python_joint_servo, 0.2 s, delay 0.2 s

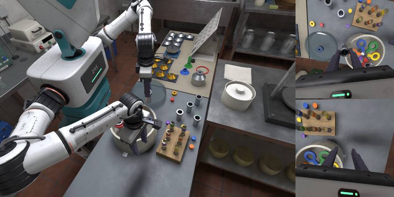R joints 129 49 -121 116 110 -80 76, 406 -225 1019, 4 -1 -100, -30 -96 0, 54. L joints 127 17 -104 100 125 -83 87, 380 28 1086, 0 0 -100, 18 -98 0, 36. Torso joints 368. Base. Camera 537 -521 1654, -19 65 -73, 97 23 -4
right.servo_j([2.254, 0.857, -2.107, 2.027, 1.921, -1.392, 1.326])
right.gripper.move(0.054)
left.servo_j([2.220, 0.301, -1.822, 1.751, 2.176, -1.445, 1.510])
left.gripper.move(0.036)
torso.move(0.368)
base.move(0.000, 0.000, 0.000)

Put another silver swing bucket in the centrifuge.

right.servo_j([2.200, 0.817, -2.137, 1.893, 1.877, -1.360, 1.412])
left.servo_j([2.254, 0.184, -1.787, 1.772, 2.229, -1.390, 1.631])
left.gripper.move(0.032)
